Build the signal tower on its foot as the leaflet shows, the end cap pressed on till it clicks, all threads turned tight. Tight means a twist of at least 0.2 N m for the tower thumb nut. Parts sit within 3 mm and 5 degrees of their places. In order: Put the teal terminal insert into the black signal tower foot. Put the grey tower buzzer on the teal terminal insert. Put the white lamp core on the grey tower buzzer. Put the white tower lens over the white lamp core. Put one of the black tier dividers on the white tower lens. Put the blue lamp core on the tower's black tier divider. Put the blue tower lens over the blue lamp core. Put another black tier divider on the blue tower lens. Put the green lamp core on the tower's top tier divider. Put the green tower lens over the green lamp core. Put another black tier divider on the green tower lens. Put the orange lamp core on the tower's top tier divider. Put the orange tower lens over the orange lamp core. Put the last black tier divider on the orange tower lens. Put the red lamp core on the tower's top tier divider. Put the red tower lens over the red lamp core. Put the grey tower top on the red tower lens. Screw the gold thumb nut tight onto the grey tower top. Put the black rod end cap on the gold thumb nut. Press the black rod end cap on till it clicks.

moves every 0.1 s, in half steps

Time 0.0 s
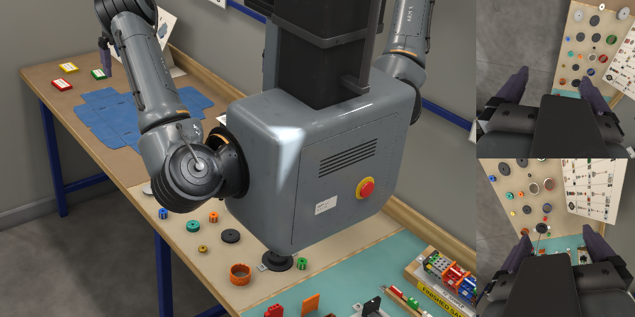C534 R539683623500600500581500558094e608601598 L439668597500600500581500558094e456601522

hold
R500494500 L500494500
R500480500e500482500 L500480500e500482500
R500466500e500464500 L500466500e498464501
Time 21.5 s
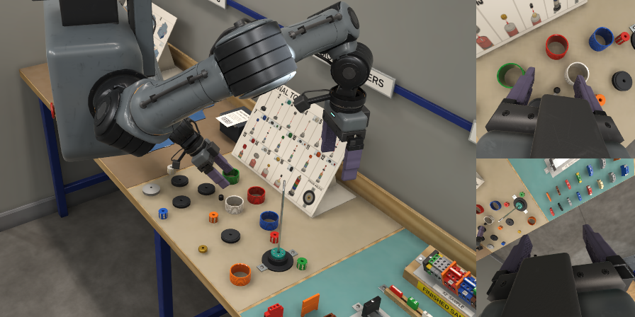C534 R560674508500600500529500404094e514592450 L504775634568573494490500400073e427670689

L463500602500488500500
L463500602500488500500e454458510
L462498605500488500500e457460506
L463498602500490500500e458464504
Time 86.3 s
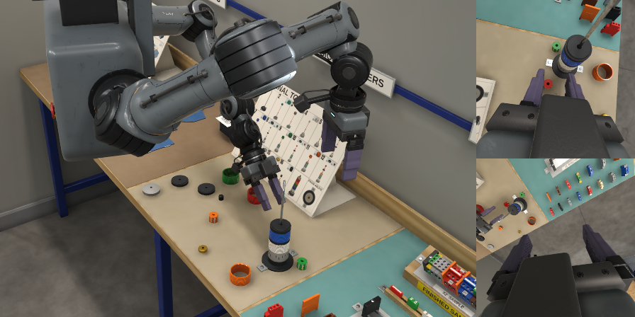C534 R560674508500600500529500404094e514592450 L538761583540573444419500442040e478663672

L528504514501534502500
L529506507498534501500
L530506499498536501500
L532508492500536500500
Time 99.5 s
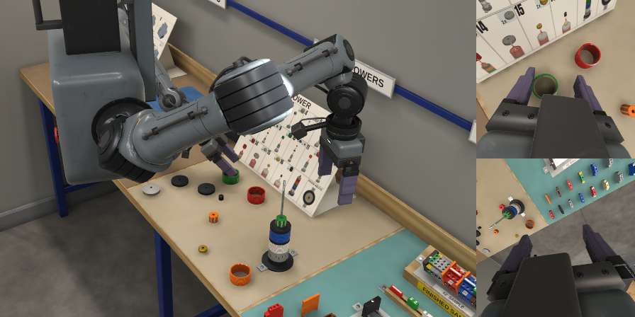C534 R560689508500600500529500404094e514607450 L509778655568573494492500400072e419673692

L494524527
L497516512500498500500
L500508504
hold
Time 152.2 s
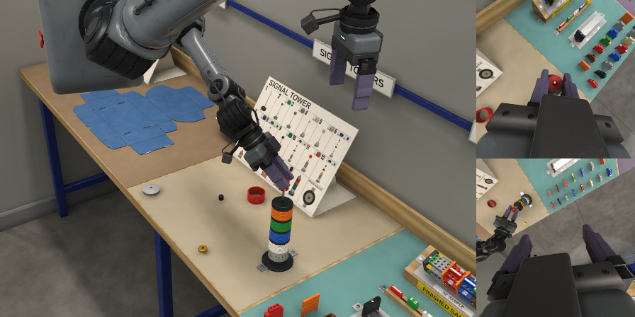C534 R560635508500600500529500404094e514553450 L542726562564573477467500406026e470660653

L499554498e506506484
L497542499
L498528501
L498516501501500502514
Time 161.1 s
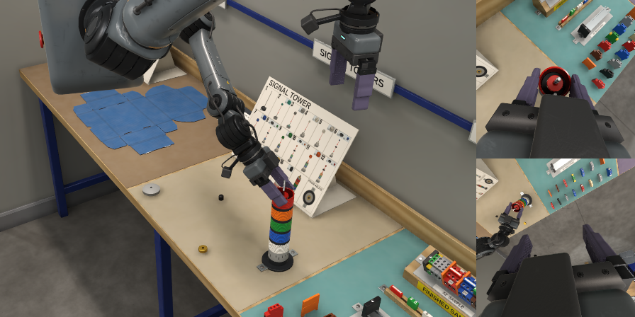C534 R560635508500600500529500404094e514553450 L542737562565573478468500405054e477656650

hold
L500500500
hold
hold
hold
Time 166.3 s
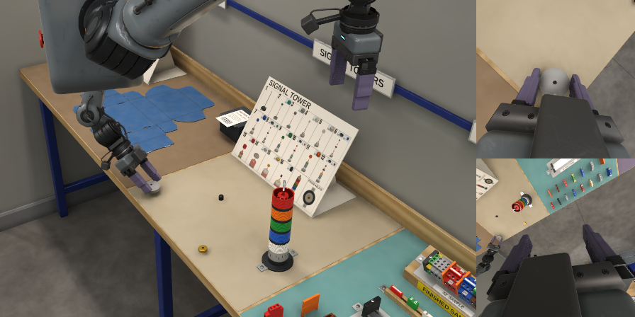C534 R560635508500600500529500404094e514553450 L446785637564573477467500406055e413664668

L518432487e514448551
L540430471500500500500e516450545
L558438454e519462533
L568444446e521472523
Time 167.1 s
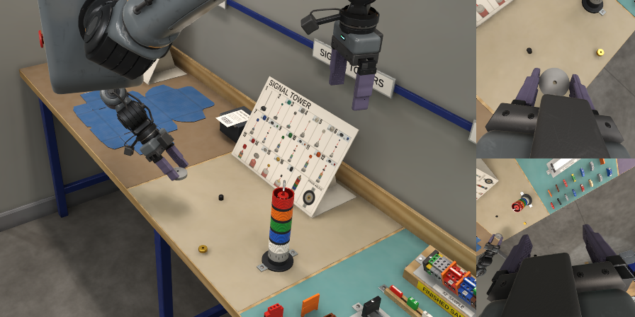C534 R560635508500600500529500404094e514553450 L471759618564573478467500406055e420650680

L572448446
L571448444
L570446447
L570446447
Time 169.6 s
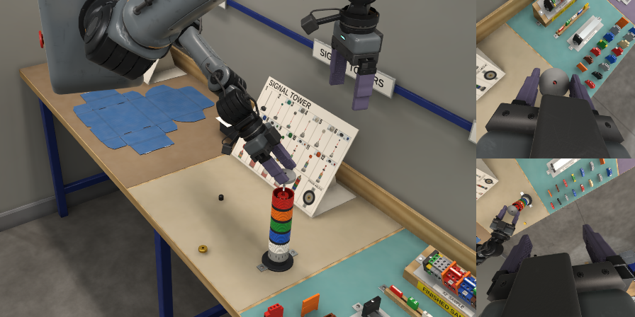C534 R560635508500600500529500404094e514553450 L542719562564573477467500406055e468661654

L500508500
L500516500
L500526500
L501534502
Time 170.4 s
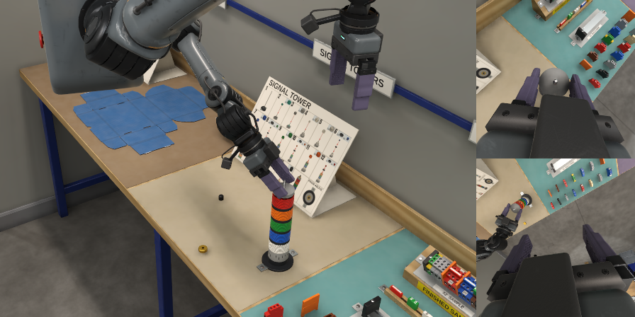C534 R560635508500600500529500404094e514553450 L542731562564573477467500406055e468663652

L500508500
hold
hold
hold
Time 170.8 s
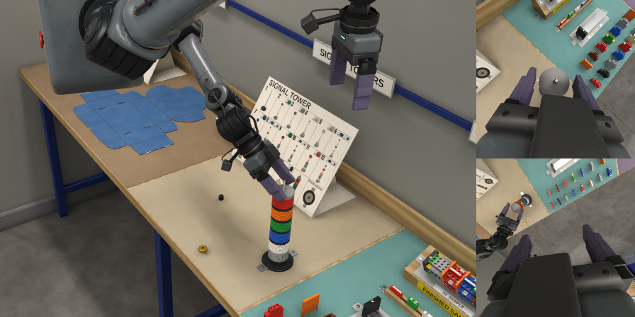C534 R560635508500600500529500404094e514553450 L542732562564573477467500406068e468663652

hold
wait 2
L489500505
L472502510
L446506517501500502500
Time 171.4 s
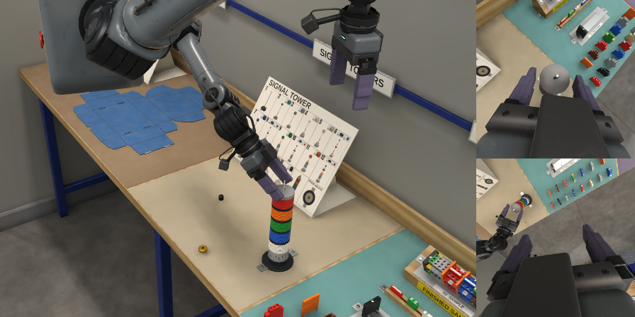C534 R560635508500600500529500404094e514553450 L539732563564573477467500406068e467663653

L427514522502498505472e472494530
L418538522506498513500
L420564516508498523500
L423584510509496529500
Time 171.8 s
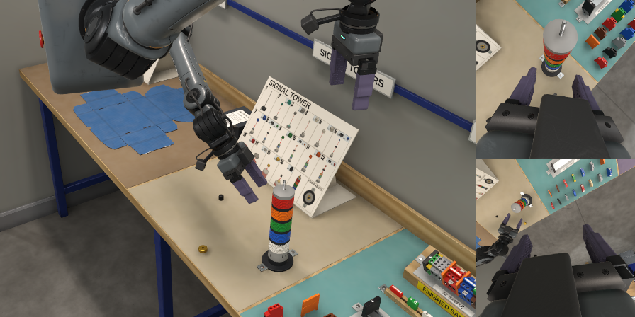C534 R560635508500600500529500404094e514553450 L522740568557580481468500405060e460664657

L433592506508496533500e473536470
L435594503509496535500e478540460
L436592504511496534500e479542453
L434592505512496536500e479540448
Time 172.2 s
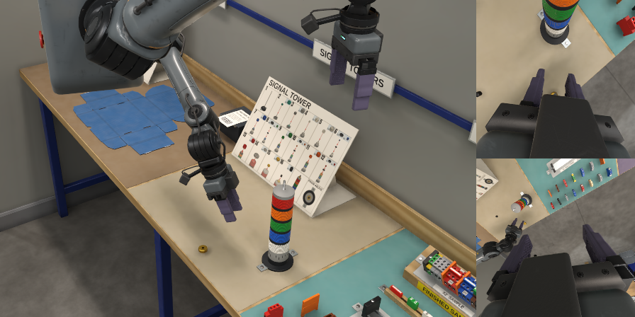C534 R560635508500600500529500404094e514553450 L507761569535593489471500404040e454672649

L436590504509496535500e483536442
L440584503508496533500e487532442
L444576503509496529500e494526443
L455560503508498523500
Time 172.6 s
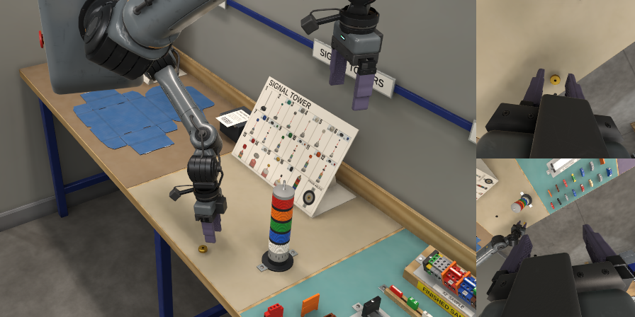C534 R560635508500600500529500404094e514553450 L494780570511599497474500403040e451679637

L464546503506498519500
L475532503504498514500
L485518500501498508500
L494508501502500504500
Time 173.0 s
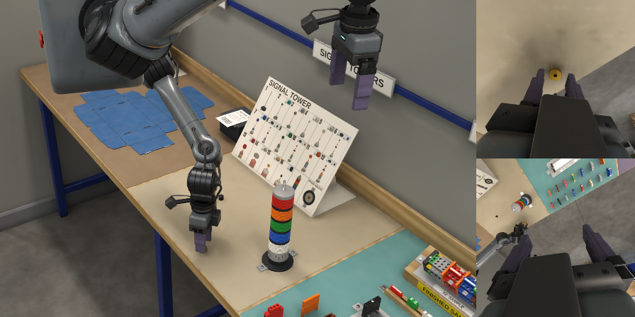C534 R560635508500600500529500404094e514553450 L488788571500600500476500403040e451682631

hold
hold
hold
L501508502
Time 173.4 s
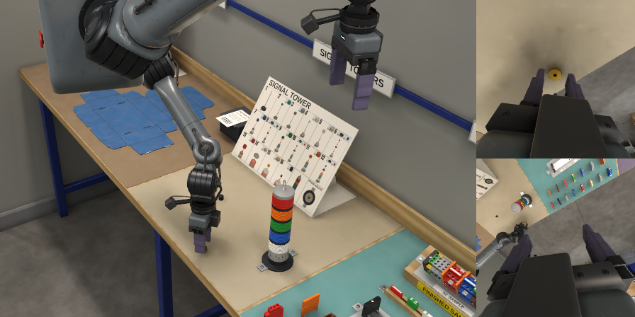C534 R560635508500600500529500404094e514553450 L488788570500600501475500403040e451682630

L501516502
L500518500
L500514500500500500473
L500508500
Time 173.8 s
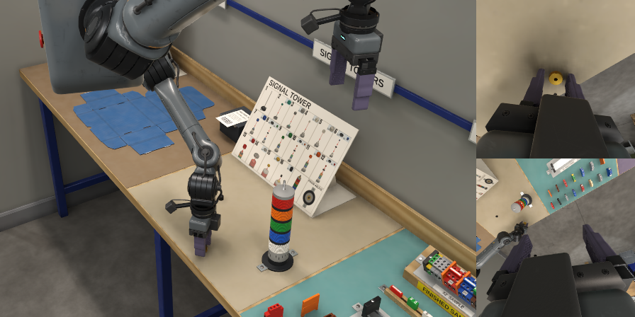C534 R560635508500600500529500404094e514553450 L488791571500600501475501403040e451682628

L500504500
hold
hold
hold
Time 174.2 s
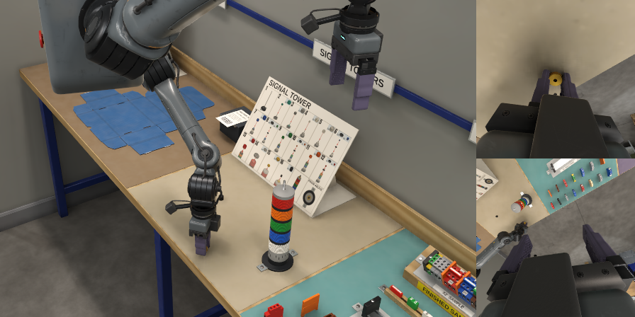C534 R560635508500600500529500404094e514553450 L488792571500600500475500403024e452682628

hold
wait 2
L500488500
L500470500
L506446499
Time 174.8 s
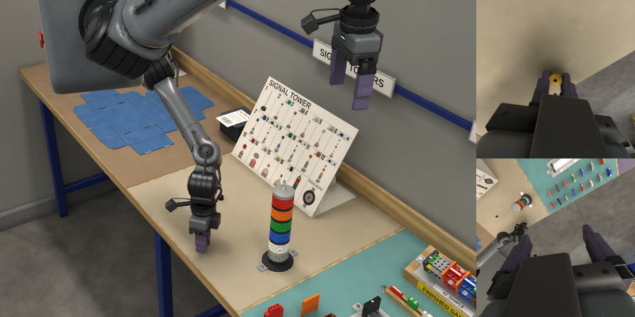C534 R560635508500600500529500404094e514553450 L488790571500600500475500403023e451682630

L514424498e495496524
L529410496e503496512
L543406494e510498493
L551406492e518500477
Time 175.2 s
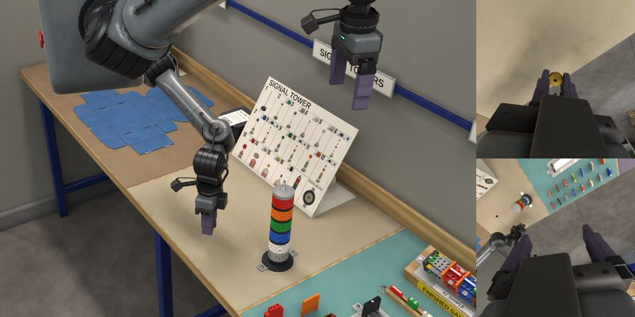C534 R560635508500600500529500404094e514553450 L492773570500600500475500403023e451681632

L551410492e526500464
L543428494e534496469
L532446492500500500500e574466504
L524456496e600442527
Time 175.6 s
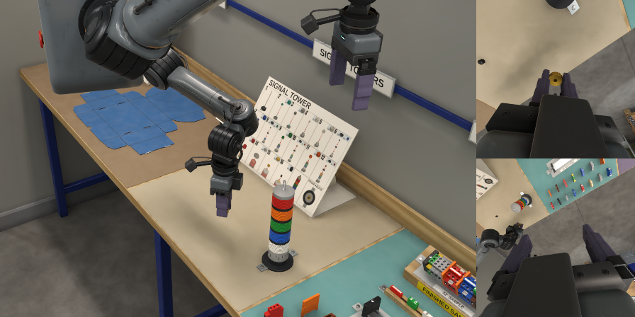C534 R560635508500600500529500404094e514553450 L503754568501600500475500403023e460678629

L525458502e593436526
L529448496e596424518
L541426495e607402513
L553410496501500502500e604388506
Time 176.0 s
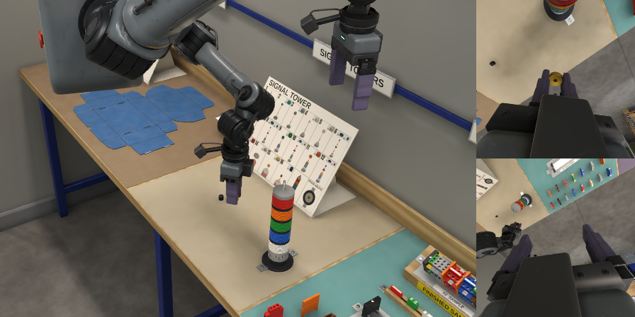C534 R560635508500600500529500404094e514553450 L510741567501600500475500403023e482661634

L553406496e589388497
L554414493e570398490
L558430492e554410484
L561452490e542424477
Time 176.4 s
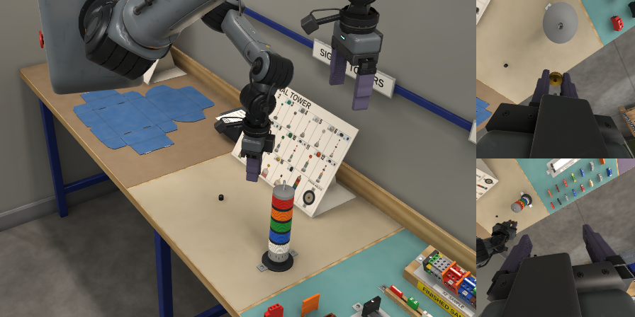C534 R560635508500600500529500404094e514553450 L522723566500600500475500403023e498638632

L563474489e533436472
L561494490e526448466
L558506492e519464465
L545510493e513476470
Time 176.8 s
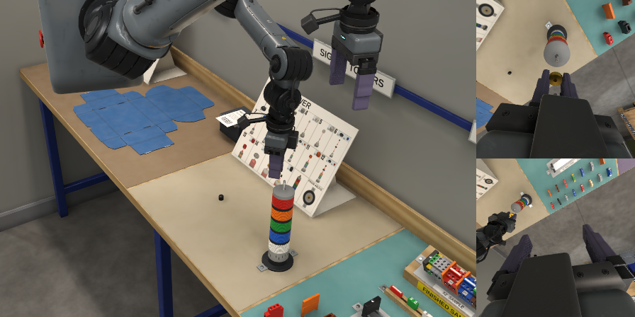C534 R560635508500600500529500404094e514553450 L535721564500600500475500403023e504627624

L529508496e510480478
L517504499
hold
hold
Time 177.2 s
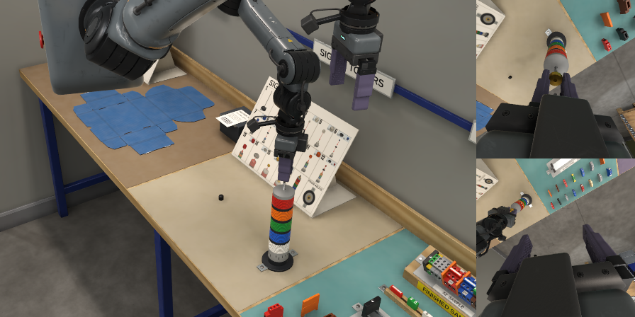C534 R560635508500600500529500404094e514553450 L540722563500600500475500403023e506624621

hold
L500502500
L500508500
L499510498
L499510498
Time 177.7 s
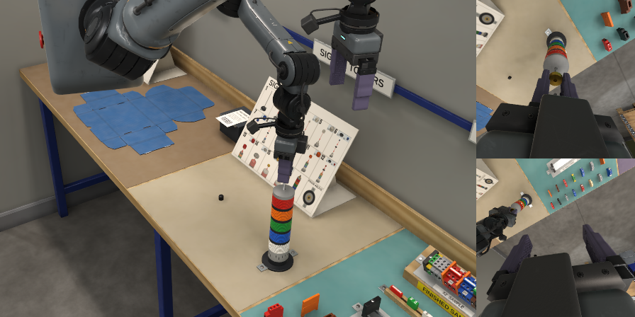C534 R560635508500600500529500404094e514553450 L540723563500600500475500403023e506625621

L500510500
L500512500
L500512500
L500510500
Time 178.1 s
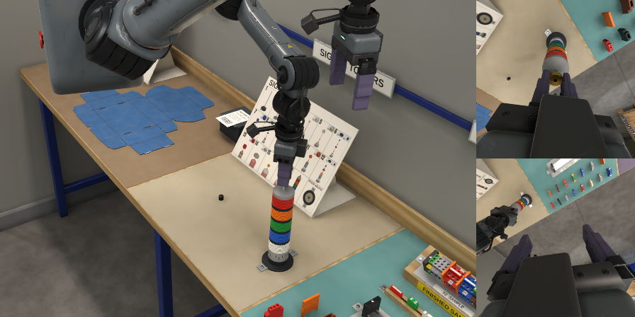C534 R560635508500600500529500404094e514553450 L540725563500600500475500403023e505627620

L500510500
L500512500
L500512500
L500510500
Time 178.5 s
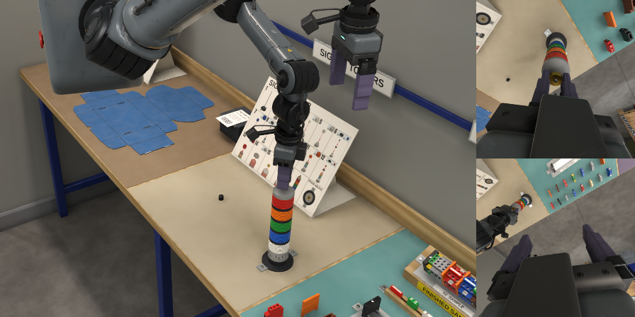C534 R560635508500600500529500404094e514553450 L540728563500600500475500403023e505628620

L500508500
hold
hold
L500502500500516500500
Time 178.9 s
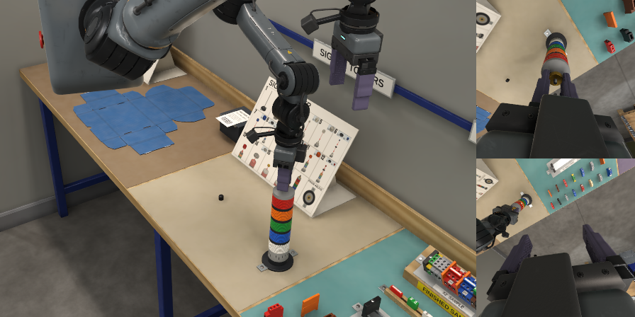C534 R560635508500600500529500404094e514553450 L540729563500600500475500403023e505629619

L500502500500536500500
L500502500500568500500e507476492
L500502500500596500500
L500502500500608500500
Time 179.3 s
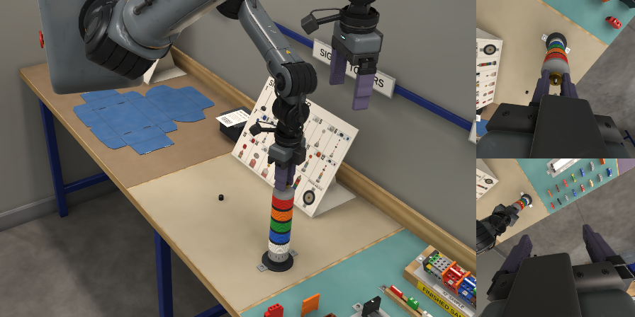C534 R560635508500600500529500404094e514553450 L540729563500600500440500420023e506624618

L500502500500610500500e509464485
L500502500500610500500
L500502500500608500500
L500502500500608500500e505480487
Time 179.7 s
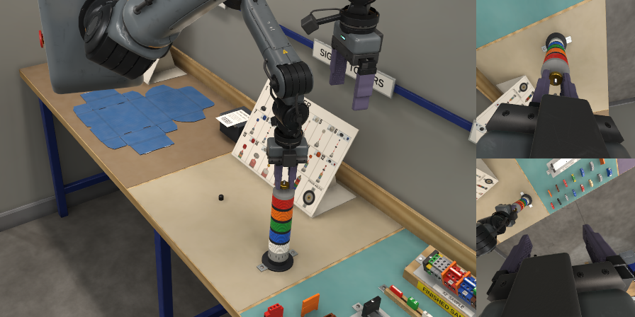C534 R560635508500600500529500404094e514553450 L540729563500600500400500501023e508617615

L500502500500610500500e503490492
L500502500500610500500e502496495
L500502500500610500500e502498495
L500502500501608502500e499504498
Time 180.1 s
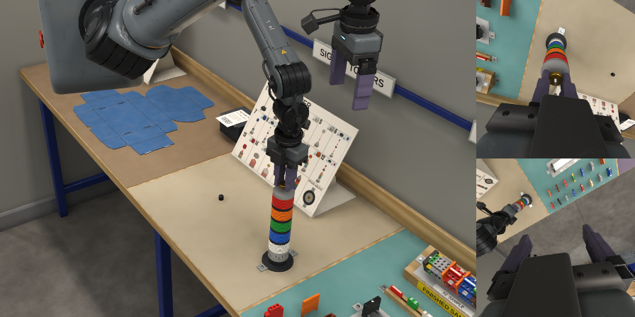C534 R560635508500600500529500404094e514553450 L540729563501600500434500575023e508615613

L500502500501608502500e498506501
L500502500500610500500e500504500
L498502501500610500500e501500497
L498502501500608500500e501500497
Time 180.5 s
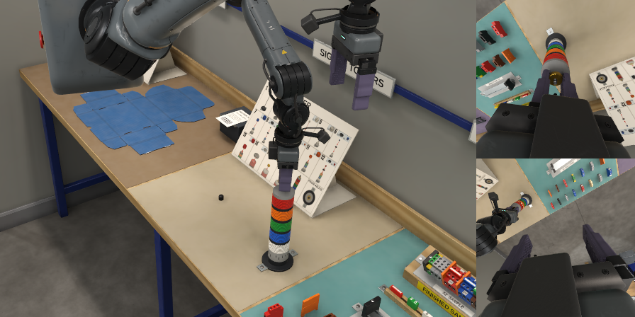C534 R560635508500600500529500404094e514553450 L540729563500600500512500599023e508615613

L498502501500608500500e500502500
L498502501501610502500e499502498
L498502501501610502500e499502498
L498502501498610501500e501504502
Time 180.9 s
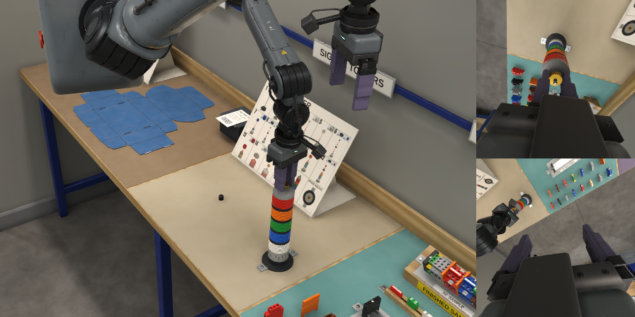C534 R560635508500600500529500404094e514553450 L540729563500600500575500566023e508615613

L498502501498606501500e502502499
L499502503501592502500e499502498
L499502503501570502510
L501502502500526500500
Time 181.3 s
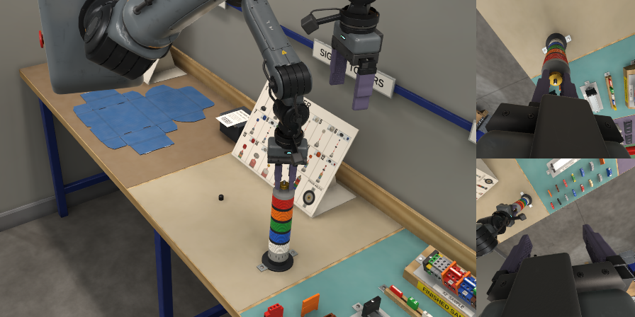C534 R560635508500600500529500404094e514553450 L540729563500600500600500493023e508615613

L501502502500478500500
L501502502500434500500
L498502501500404500500
L497500499500392500500
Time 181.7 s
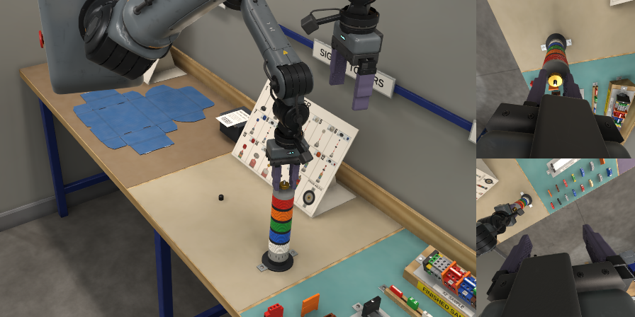C534 R560635508500600500529500404094e514553450 L540730563500600500594500534033e508619616

L500500500501390502500
L502500499500390500500
L500500500500390500500
L500500500500390500500
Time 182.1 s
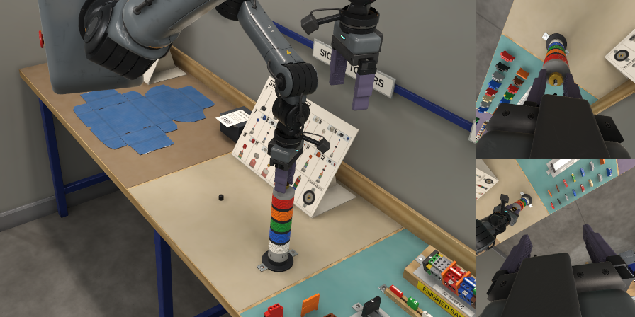C534 R560635508500600500529500404094e514553450 L539729563500600499537501593033e505627619

L500500500502392499500
L500500500502392499500
L500502500500390500500
L500502500500390500500e496512502
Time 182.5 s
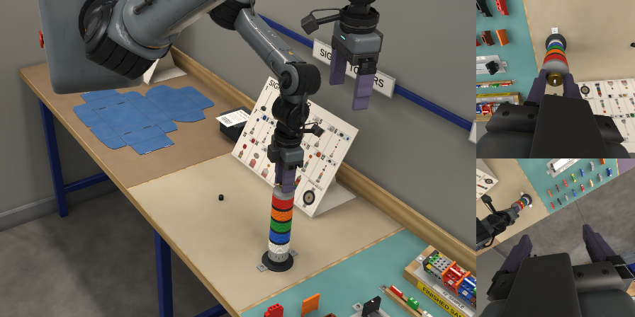C534 R560635508500600500529500404094e514553450 L540729563500600500456501590033e503634620

L500500500500392500500e502498499
L502498499500392500500e501500497
L500500500500390500500e501500497
L498502501500390500500e502498499
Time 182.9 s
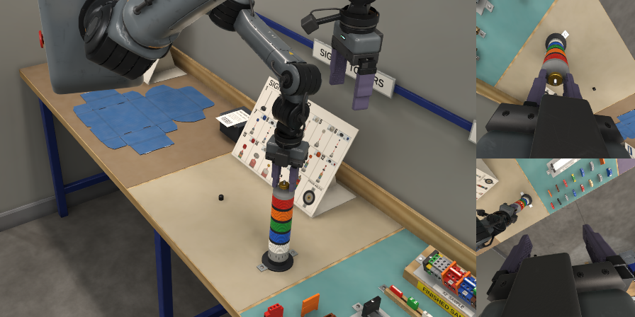C534 R560635508500600500529500404094e514553450 L540730563500600500404501527033e503634620

L500500500500392500500e501502497
L500500500501392502500e500502496
L499500498501390502500e500502496
L500500500502390499500e500498500
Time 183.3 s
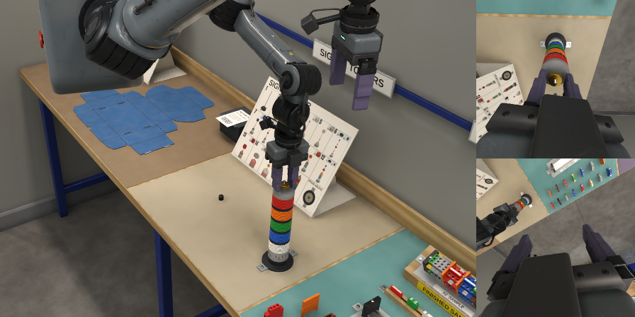C534 R560635508500600500529500404094e514553450 L540730563500600500415500447033e503634620

L500500500502394499500e502494499
L500500500500408500500
L500500500500430500479e498502501
L498500501500474500500
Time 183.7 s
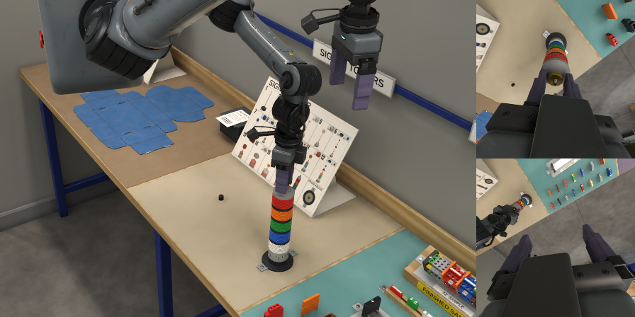C534 R560635508500600500529500404094e514553450 L539730563500600500469500405033e503634620

L502498499500522500500
L500500500500566500500
L500500500500596500500e511470495
L500500500500608500500
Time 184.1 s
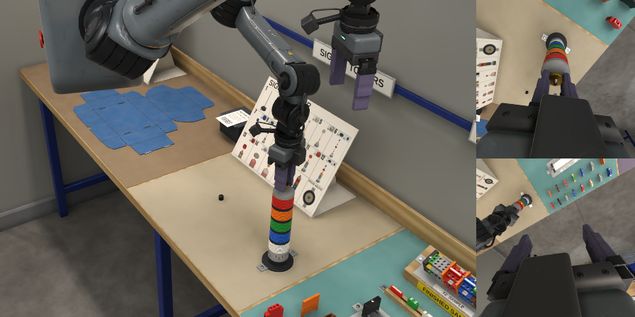C534 R560635508500600500529500404094e514553450 L540730563500600500432500426023e504630619

L500500500500610500500
L500500500498610501500e511464491
L499500498498608501500
L499500498500608500500
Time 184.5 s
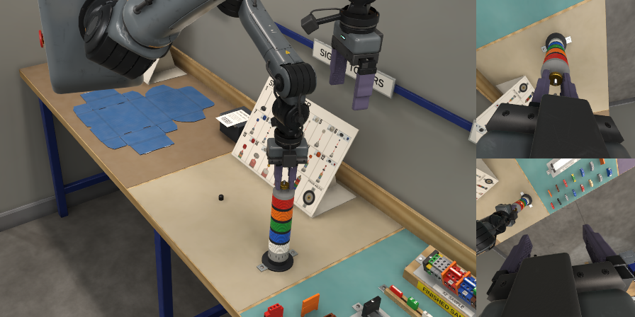C534 R560635508500600500529500404094e514553450 L540730563500600500400500501023e507623617

L499500498500610500500
L499500498500610500500e509462481
L499500498500608500500e506470484
L499500498500608500500e504488489
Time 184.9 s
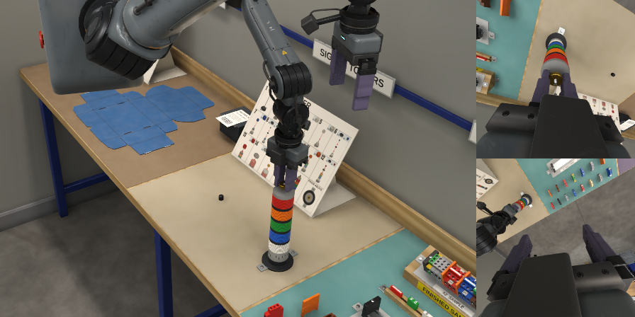C534 R560635508500600500529500404094e514553450 L540730563500600500434500575023e508616614

L499500498500610500500e501500497
L498500501500610500500e500498500
L498500501500608500500e500498500
L498500501501608502500e499498498
